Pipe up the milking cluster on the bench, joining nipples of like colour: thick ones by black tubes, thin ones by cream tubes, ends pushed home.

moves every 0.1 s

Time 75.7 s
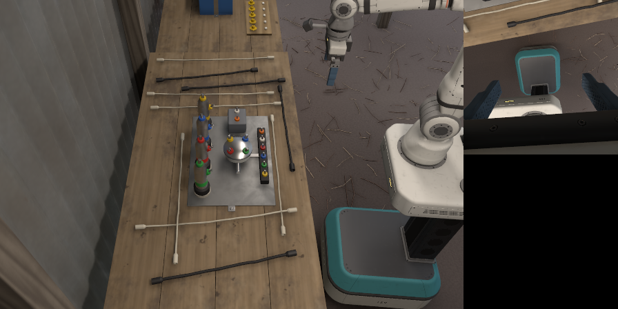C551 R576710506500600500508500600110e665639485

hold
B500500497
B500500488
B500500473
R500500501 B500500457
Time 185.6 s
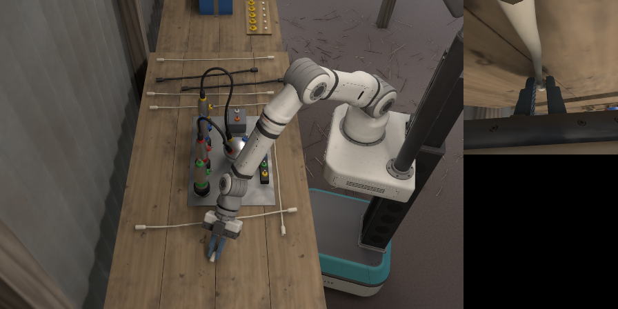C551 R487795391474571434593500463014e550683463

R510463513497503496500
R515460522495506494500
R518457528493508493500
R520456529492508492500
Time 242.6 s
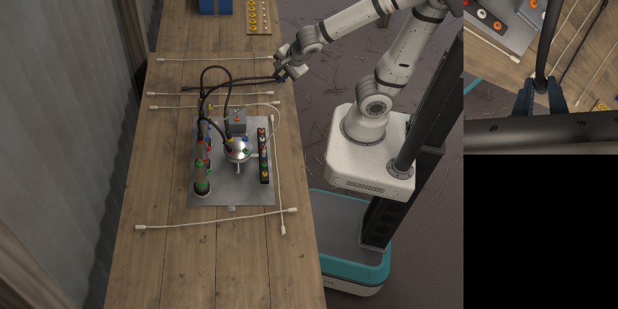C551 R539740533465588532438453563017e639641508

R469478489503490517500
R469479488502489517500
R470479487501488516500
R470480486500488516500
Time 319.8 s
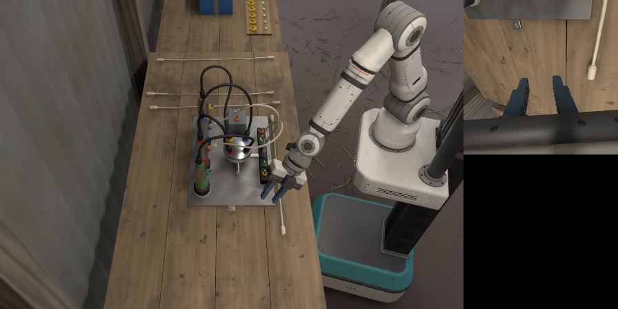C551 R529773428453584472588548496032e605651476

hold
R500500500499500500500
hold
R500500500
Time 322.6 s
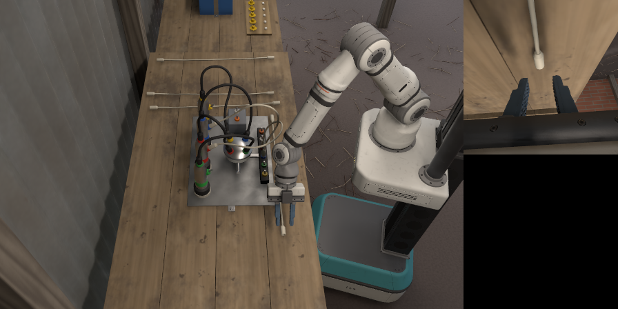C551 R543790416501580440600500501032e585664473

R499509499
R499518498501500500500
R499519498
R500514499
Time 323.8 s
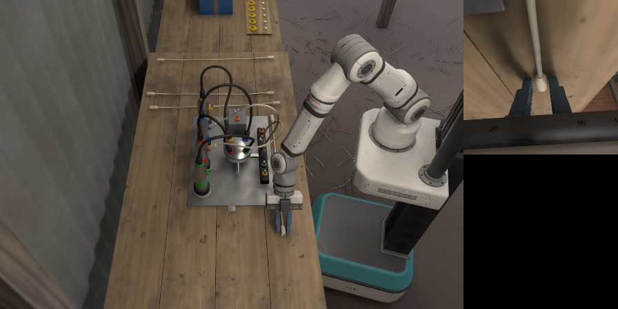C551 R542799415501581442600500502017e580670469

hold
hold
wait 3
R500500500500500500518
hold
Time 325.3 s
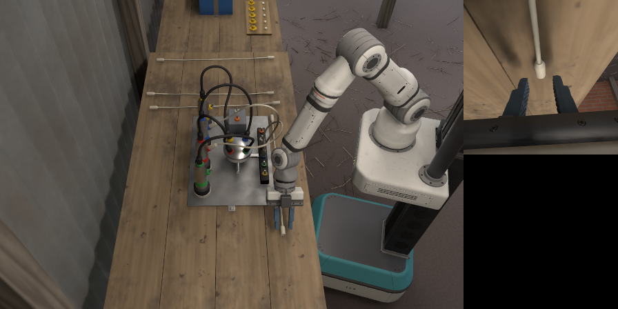C551 R542793415501581441600500502032e583666471

R500482500
R500491500
hold
hold
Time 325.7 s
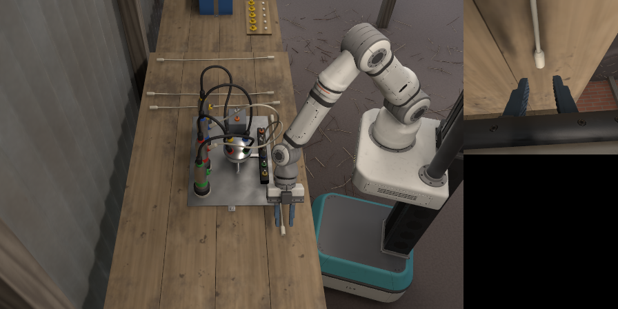C551 R542790415501581441600500502032e586664472

R500509500
R501518500500501500500
R501519500
R501515501
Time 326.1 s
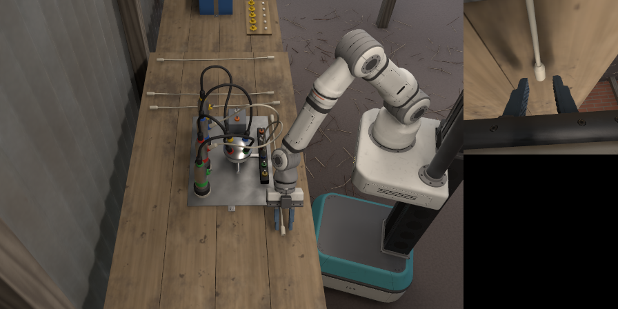C551 R542796415501581441600500501032e583667470

R500512501
R500512500
R500507500
hold
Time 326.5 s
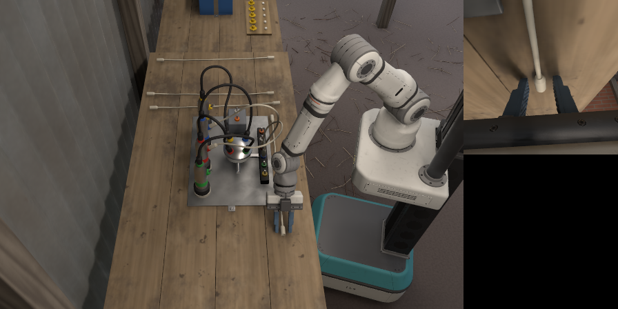C551 R542800415501581441600500501032e580670469

hold
R500501500500500500468
hold
hold
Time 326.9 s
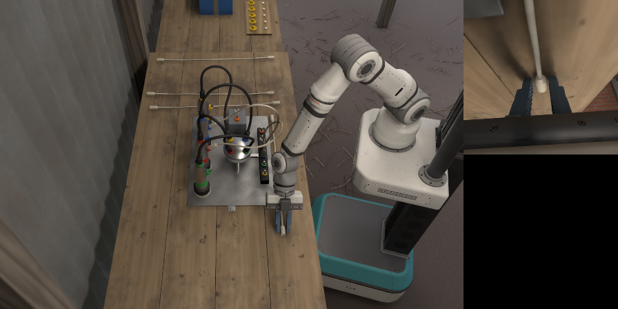C551 R542800415500581441600500501017e580670469

hold
hold
hold
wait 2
R502489500500499501500
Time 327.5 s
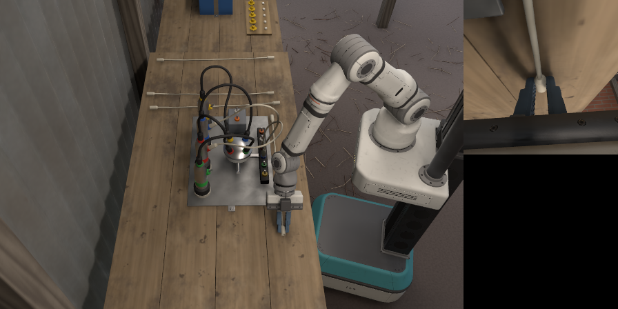C551 R542800415500581441600500501014e580670469

R506478502501499502500
R519472508504496506500
R532473514507493509500
R538476517509491511500
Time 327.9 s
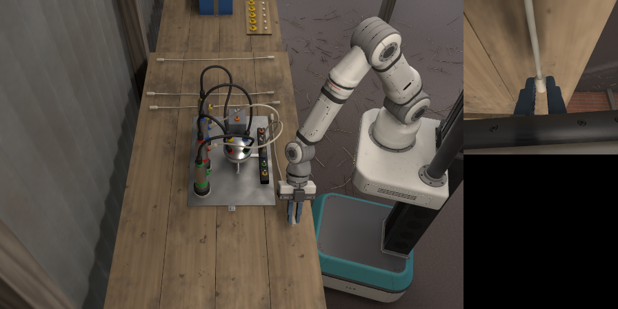C551 R552788419496585447599510508014e591660473

R538479518510490512500
R535485521510490512500
R532490525511490512500
R528496529512490511500
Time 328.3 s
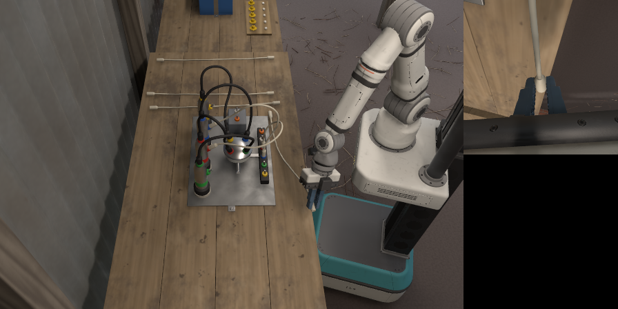C551 R566782429487590459593525525014e609649478

R523499529513490511500
R510501522513491511500
R497501514512491512500
R490503510512491512500
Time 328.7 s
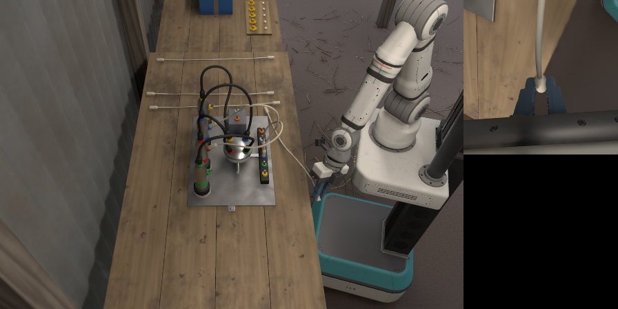C551 R569783437475593473584534543014e617646480

R489504510512491512500
R490506511513492511500
R489507514514492510500
R488509518516493509500
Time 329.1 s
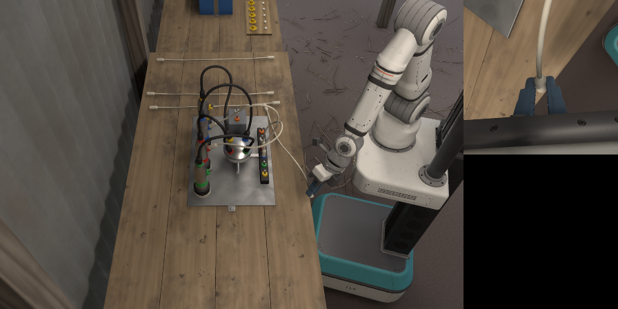C551 R564785443463592488572536559014e615647477

R487511523516494508500
R485511528517495507500
R483510533518496506500
R483508536518497506500
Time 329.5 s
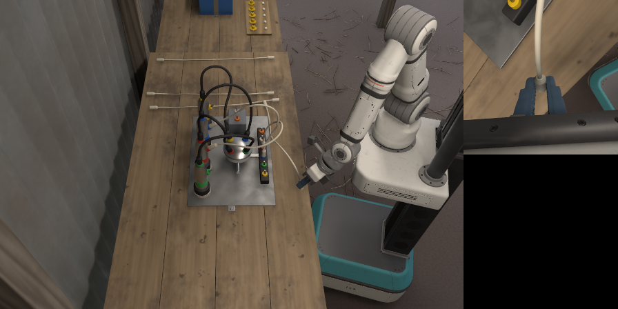C551 R558790455454589508564526572014e609650472

R483505536518497506500
R484501536518497506500
R484497535518497506500
R483492533518497507500
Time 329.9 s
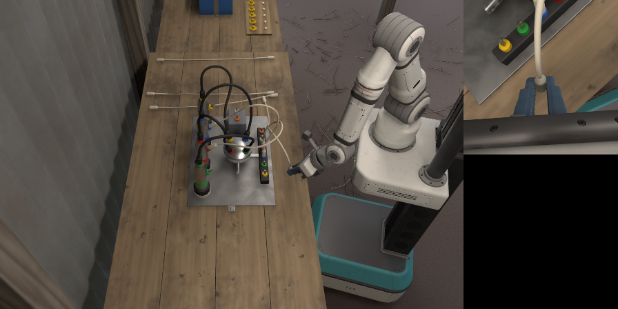C551 R551790470446579528559512580014e603654470

R481487529518497507500
R474480520517498509500
R465476512514498511500
R460477504511499511500
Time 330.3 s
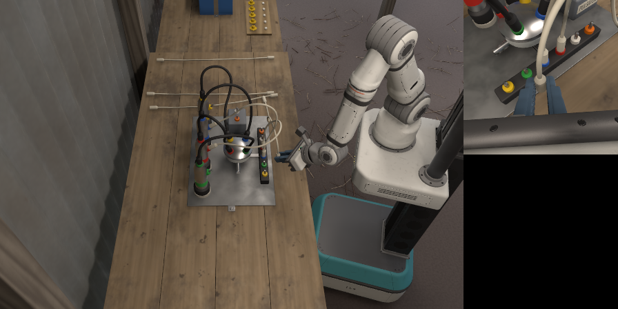C551 R540783478437566541555501583014e599656470

R462482500507500509500
R474497499503501506500
R488511499
R496512499
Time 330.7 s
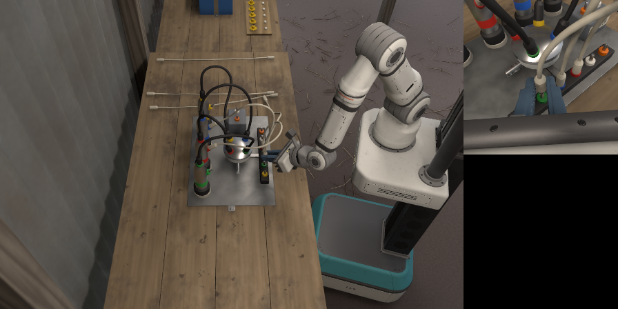C551 R529782478432557546556501583014e593660468

hold
hold
hold
hold
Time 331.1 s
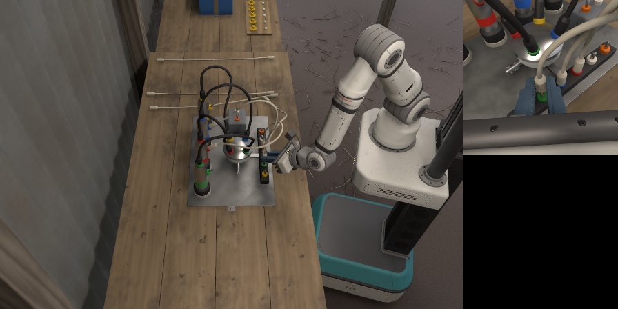C551 R529783478432557546556501583014e592661467

hold
hold
hold
R501503500501500500500
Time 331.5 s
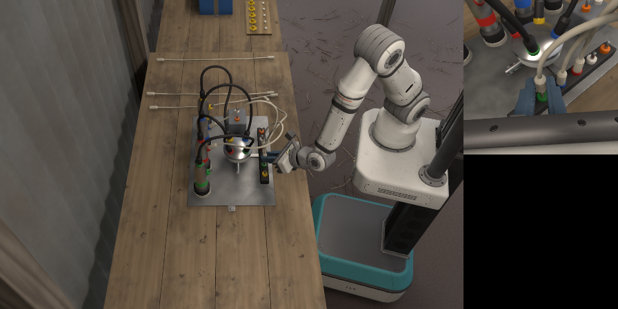C551 R529783478432557546556501583014e593661467

R501506499502500500500
R500508499
R500509500
R500511501
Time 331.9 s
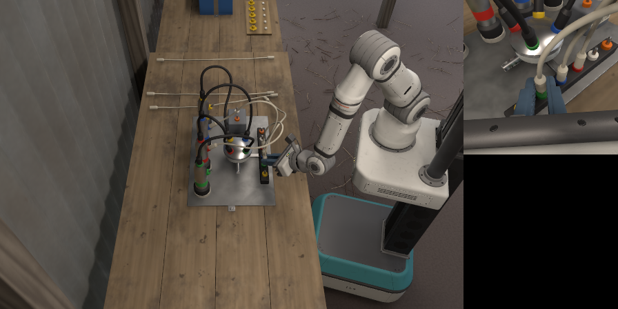C551 R529786478432556547556499583014e590664465

R500512500
R500513499
R500515500
R500516500
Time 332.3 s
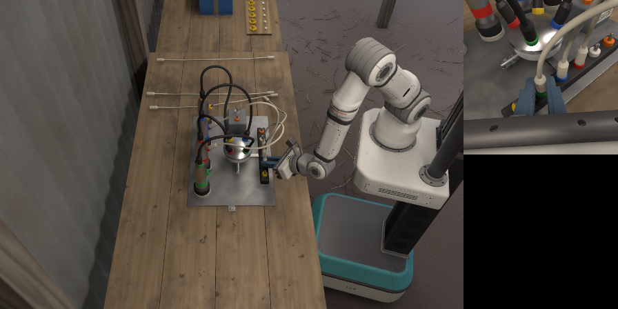C551 R529789478430554548556500583014e587667462

R500517500
R500515499
R500514499
R500508499
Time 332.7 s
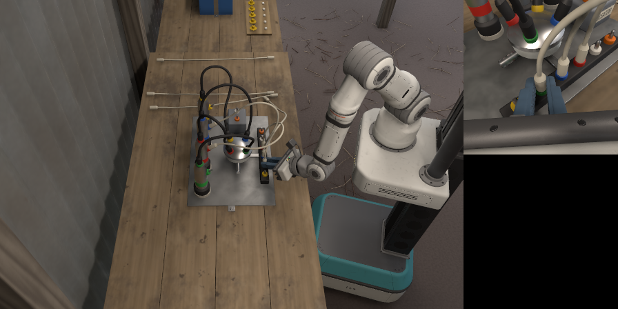C551 R529790478430553548557500582014e586669461

R500502499
R500499499
R500496499
R500495499
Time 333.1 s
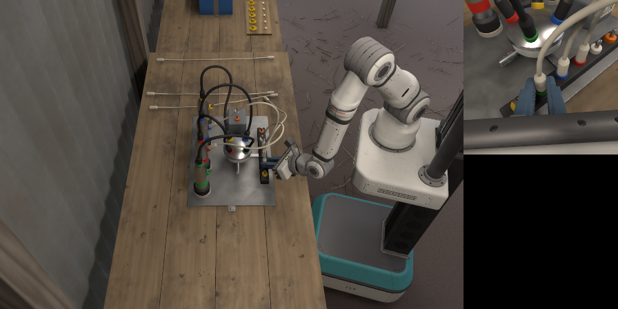C551 R529790478432557547556499583014e587667463

hold
hold
R500495499501499501510
hold
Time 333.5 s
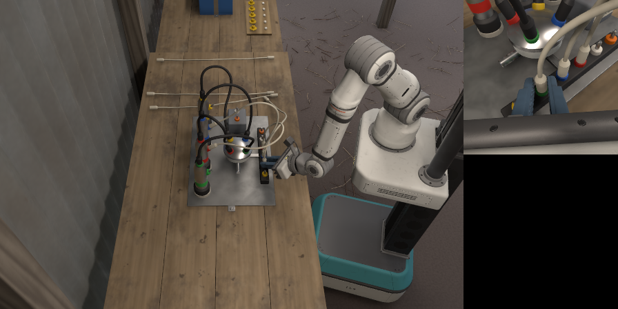C551 R529789478432556546556499583022e587666463

hold
R501501500
hold
hold
hold
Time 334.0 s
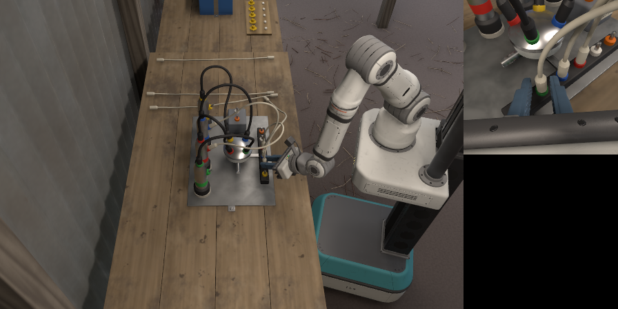C551 R529789478431556546556499583024e588666463

hold
R509494495
R520487490499499500503
R531477490497497501500
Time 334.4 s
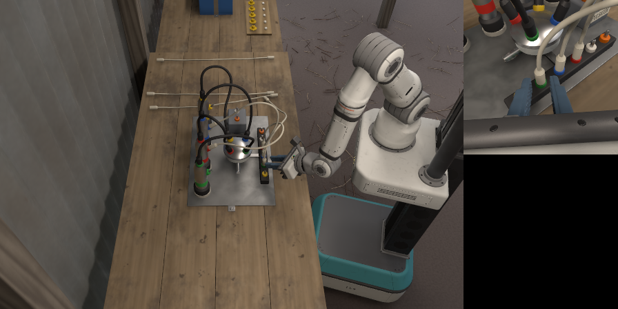C551 R535785475431556545555500584027e592664463

R534469493494497503500
R522462485489497506500
R508459474486497509500
R500457468484498511500
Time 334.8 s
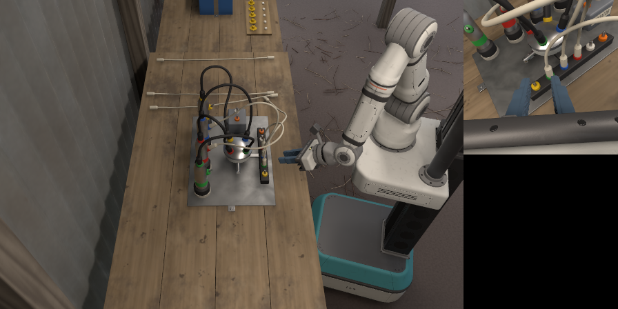C551 R543769467423555532550519585027e609651470

R499456469483498511500
R500454473483498511500
R501452478483499510500
R502450483483500510500
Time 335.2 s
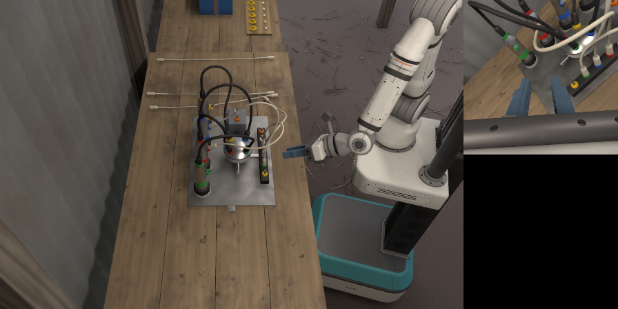C551 R543749456415549518543547577027e625643481

R502450488483500510500
R502451494483501510500
R502452498483502509500
R503454503483503509500
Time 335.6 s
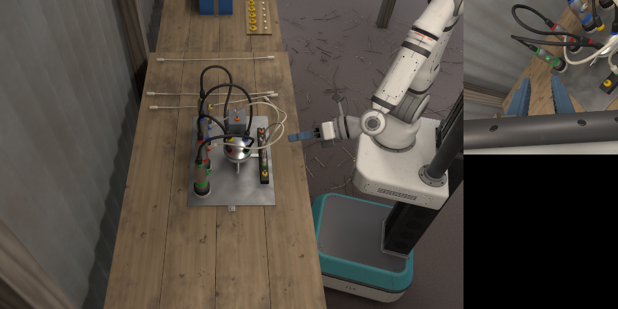C551 R544728454409540508536570561027e639639497

R503456508482503508500
R502460513482504508500
R501464516482505507500
R500469517483506506500
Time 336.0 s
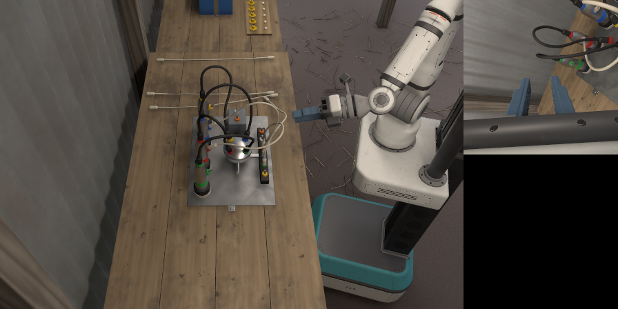C551 R545713459406533505532586541027e652640511

R500472517482507505500
R501475517482507505500
R502478517482506505500
R502481516482506505500
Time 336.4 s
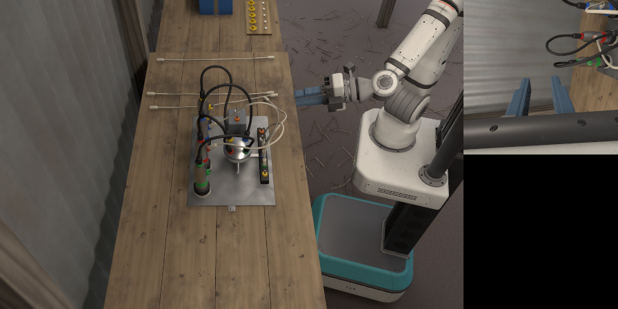C551 R545701467404527506527596510027e661642518

R500482514482505504500
R495476508482505504500
R489469502482504506500
R485464499482504507500
